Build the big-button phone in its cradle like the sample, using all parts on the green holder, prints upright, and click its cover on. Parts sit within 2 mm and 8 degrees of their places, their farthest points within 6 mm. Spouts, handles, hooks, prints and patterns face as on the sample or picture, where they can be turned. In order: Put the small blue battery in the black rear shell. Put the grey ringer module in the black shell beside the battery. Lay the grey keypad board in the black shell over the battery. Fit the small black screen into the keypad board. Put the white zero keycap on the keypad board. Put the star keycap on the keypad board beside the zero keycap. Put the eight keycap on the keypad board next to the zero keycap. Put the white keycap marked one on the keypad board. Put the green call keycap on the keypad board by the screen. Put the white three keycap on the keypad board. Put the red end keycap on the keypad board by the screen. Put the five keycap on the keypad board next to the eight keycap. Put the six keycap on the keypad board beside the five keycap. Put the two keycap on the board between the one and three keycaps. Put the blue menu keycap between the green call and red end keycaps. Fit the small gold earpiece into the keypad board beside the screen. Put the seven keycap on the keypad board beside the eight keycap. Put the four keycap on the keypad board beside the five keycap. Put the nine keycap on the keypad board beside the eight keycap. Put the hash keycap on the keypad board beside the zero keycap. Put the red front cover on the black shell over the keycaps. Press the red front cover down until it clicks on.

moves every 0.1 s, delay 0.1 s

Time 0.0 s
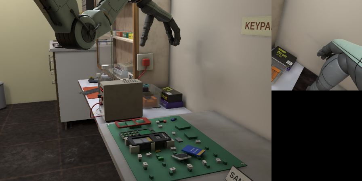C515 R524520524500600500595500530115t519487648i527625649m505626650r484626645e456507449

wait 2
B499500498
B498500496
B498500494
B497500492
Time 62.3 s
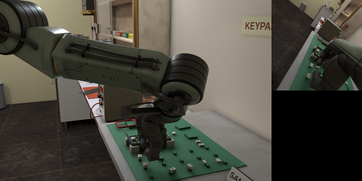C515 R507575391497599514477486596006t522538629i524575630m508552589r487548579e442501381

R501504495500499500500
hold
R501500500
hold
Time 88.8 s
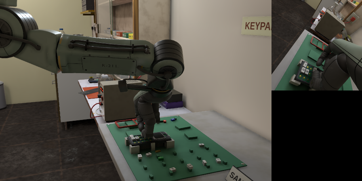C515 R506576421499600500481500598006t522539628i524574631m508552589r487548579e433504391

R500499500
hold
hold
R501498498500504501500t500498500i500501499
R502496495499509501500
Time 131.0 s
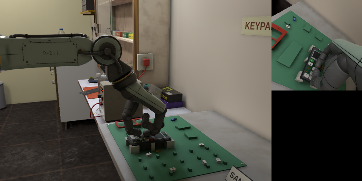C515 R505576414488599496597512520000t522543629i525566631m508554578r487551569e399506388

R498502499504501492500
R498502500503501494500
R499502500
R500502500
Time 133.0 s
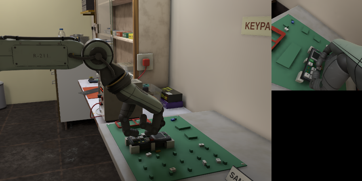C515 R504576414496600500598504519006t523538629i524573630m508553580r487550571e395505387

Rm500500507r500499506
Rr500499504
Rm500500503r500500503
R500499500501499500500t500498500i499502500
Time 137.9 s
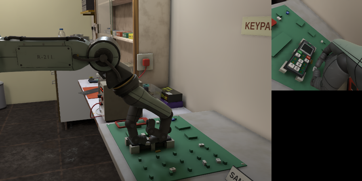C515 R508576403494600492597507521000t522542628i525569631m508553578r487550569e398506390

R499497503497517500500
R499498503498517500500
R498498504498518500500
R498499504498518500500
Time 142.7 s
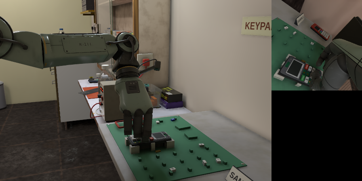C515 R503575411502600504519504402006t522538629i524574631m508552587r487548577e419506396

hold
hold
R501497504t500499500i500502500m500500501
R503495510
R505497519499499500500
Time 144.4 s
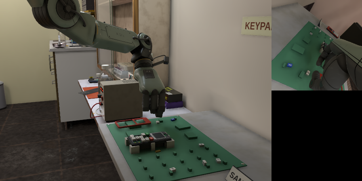C515 R516577457501600497522497402008t522537629i524576631m508553590r487548580e449490431

hold
hold
hold
hold
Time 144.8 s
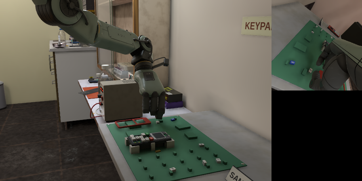C515 R516578458501600497522497402008t522537629i524576631m508553590r487548580e450489432

R503502500
R505505500500499500500
R504508501
R502510501
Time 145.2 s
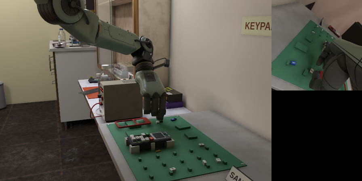C515 R517580458501600497522497403008t522537629i524576631m508553590r487548580e451488433

R501509501
R500507500
R500504500
hold
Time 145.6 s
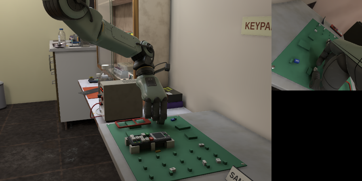C515 R518583459501600497523497403008t522537629i524576631m508553590r487548580e454485436

hold
Rt500501500i500498500
Rt500504500i500495500
Ri500495500
Rt500503500i501495500
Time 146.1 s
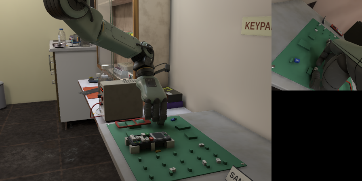C515 R518584459501600497523497403006t522539629i524574631m508553590r487548580e454485436

Rt500502500i501494500
Rt500502500i501494500
Rt500499500i500499499
Rt500502498i500498497m500500498r500500498
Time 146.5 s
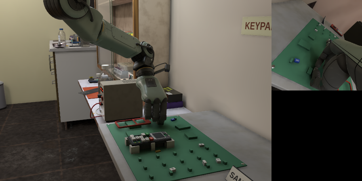C515 R518584459501600497523497403000t522541629i525568632m508553590r487548580e454485436

Ri500498498m500500496r500500496
R500499500t500504499i500497499
R500497500m500500496r500500496
R500495500t501504499i501496499m500500496r500500497
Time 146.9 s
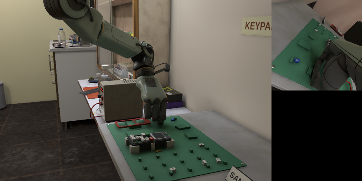C515 R518584459501600497523497403000t522541628i524568631m508553586r487548577e454485435

R500494500t501504498m500500496r500500497
R500495500m500500496r500501497
R500496500
Rm500501497r500501497
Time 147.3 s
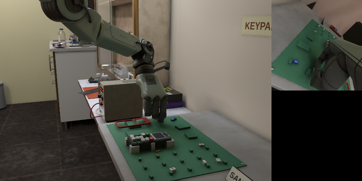C515 R518582459501600497523497403000t522541629i525568631m508553581r487548573e452487434

hold
hold
R500494499500497500500r500502499
R500489497500494500500
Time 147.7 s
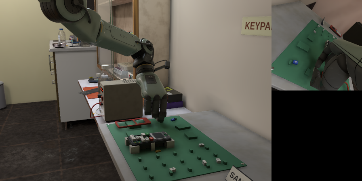C515 R518581459501600497523497403000t522541629i525568631m508554578r487549570e452487434

R498488495500490500500
R497489492500485500500
R497491491500482500500
R498494491500482499500
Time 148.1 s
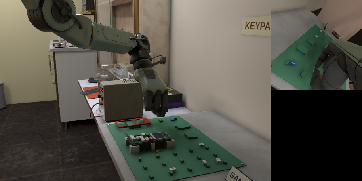C515 R517576457501600497537497407000t522541629i525568631m508554578r487551569e444494426

R498496491500481499500
R498498491500481500500
R498499491500481500500
R497500491500481499500
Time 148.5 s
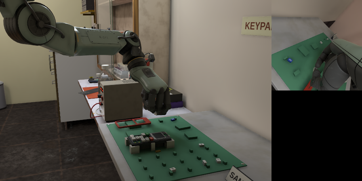C515 R516574453502600498562497422000t522541629i525568631m508554578r487551569e434501415

R497500491500482499500
R498500491500482499500
R498500491501482499500
R497501491501481500500
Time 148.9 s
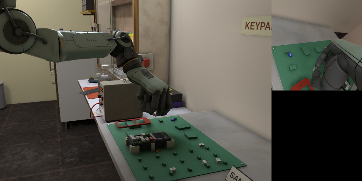C515 R515574449503600498582497442000t522541629i525568631m508554578r487551569e425504405

R497501491500481500500
R498500491500482499500
R498500491501482499500
R498500491501481500500
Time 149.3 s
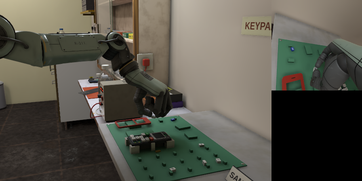C515 R514574445503600499595497468000t522541629i525568631m508554578r487551569e417506396

R498500491500481500500
R498500491500482499500
R497500491500482499500
R498500491501482500500
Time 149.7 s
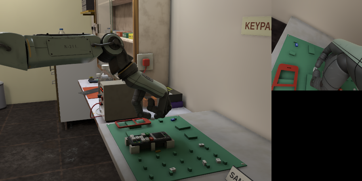C515 R514574441503600501600497496000t522541629i525568631m508554578r487551569e410507390

R498500491501481500500
R498500491500481500500
R498500491500482500500
R498500491500481500500
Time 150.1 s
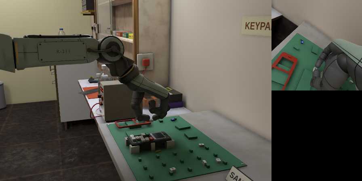C515 R512574437503600502597497525000t522541629i525568631m508554578r487551569e405506388

R498500491500481500500
R498500491500481500500
R498500492500481500500
R498500492500481500500
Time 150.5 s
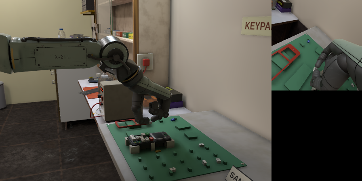C515 R512574434502600503586497551000t522541629i525568631m508554578r487551569e405506389

R498500491500481500500
R498501491500481501500
R498501491500482501500
R499500491500482500500
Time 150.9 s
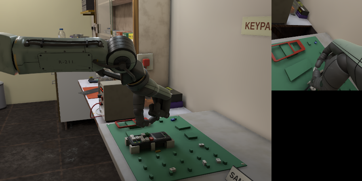C515 R510574430501600504568496573000t522541629i525568631m508554578r487551569e409507390

R498500491500481500500
R498500491500481501500
R498500491500481501500
R498500492500481501500
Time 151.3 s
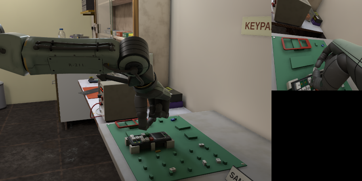C515 R510574426500600504544496589000t522541629i525568631m508554578r487551569e415506391

R498500491500482501500
R499500491500482501500
R499500491500481501500
R498500492500481501500
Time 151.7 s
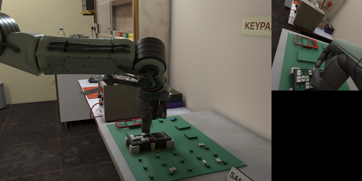C515 R509574422499600504518496598000t522541629i525568631m508554578r487551569e424506390

R498500492500482500500
R498501492499482500500
R498504494499486501500
R499508496500492501500
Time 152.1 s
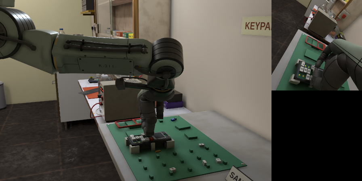C515 R508574418498600504489496599000t522541629i525568631m508554578r487551569e433504390

R500506498
R500502500500499500500
hold
hold
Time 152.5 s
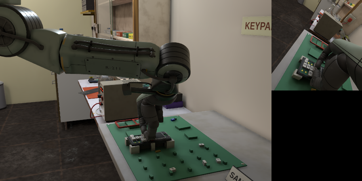C515 R508576417497600504481496598000t522541629i525568631m508554578r487551569e436503389

R501501500500499502500
R501501500501499504500
R501501501
R500502500500500501500
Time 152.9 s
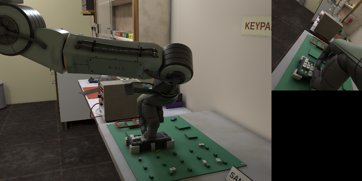C515 R508577418494600504480495598000t522541629i525568631m508554578r487551569e439502389

hold
Rt501503499i500497498
Rt500501500i500499500
Rt500499500i500501500
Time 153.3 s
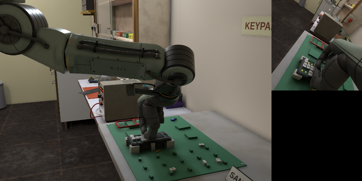C515 R508577418493600504480494598000t522541629i525568631m508554578r487551569e439502389

hold
Rt500498500i500502500
Rt500498500
Rt500496500i500504500
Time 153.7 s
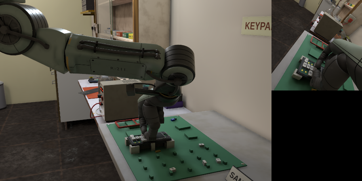C515 R508577418493600504480494598002t522541628i525569631m508554578r487551569e439502389

Rt500495500i500504500
Rt500495500
hold
hold
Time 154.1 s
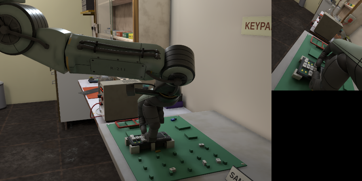C515 R508577418493600504480494598009t522536628i525573631m508554578r487551569e439502389

R500498500t500499501
R500497500
R500495500t500502501i499501500m500499504r500499503
R500494500t500503500m500499507r500499506
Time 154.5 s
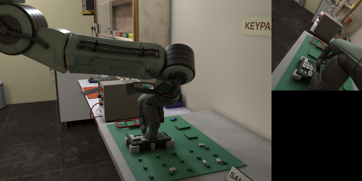C515 R508576418493600504480494598010t522534629i525573631m508554578r487551569e439502389

Rt500504499i499501499m500500507r500499506
Rm500500506r500499506
Rm500499504r500498505
Rm500500502
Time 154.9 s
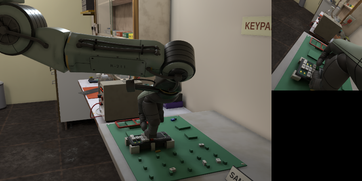C515 R508575418493600504480494598007t522538628i524575631m508553586r487550576e439502389

R501500501i500499500m500500502
R503500506500499499500
R506500512499499498500t500502499i500496499m500500498r500501498
R511499520499499497500t500499500i500499500m500500501r500500501
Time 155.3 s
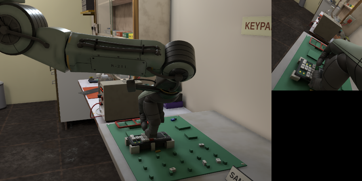C515 R508575419494600504480495598006t522539628i524574630m508552589r487548579e439502390

R515499528499499495500t500502500i500498499m500500499r500500499
R519500537499498494500t500500501i500501501m500500502r500500501
R522500543499498493500
R524499546499498492500r500500501
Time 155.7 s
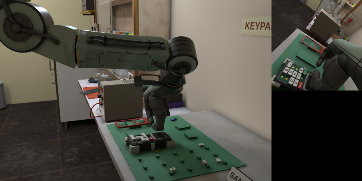C515 R515575430500600502477498597004t522540628i524573630m508552588r487548579e443501393

R525500547499498491500
R525500547499498491500
R524500545499498492500
R520501539500498493500
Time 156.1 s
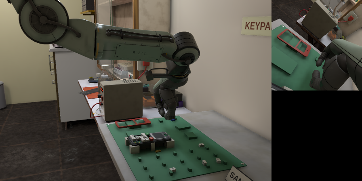C515 R526575451512599499474504597004t522539629i524573631m508552590r487548580e451497401

R516504531500498494500
R511507519500499495500
R506508510
R502506504
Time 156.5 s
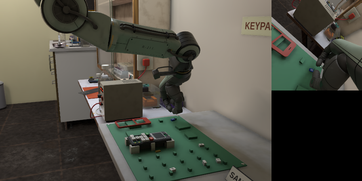C515 R534577465520598498472507596004t522539629i524573631m508552590r487548580e459492409

hold
hold
hold
R498503499
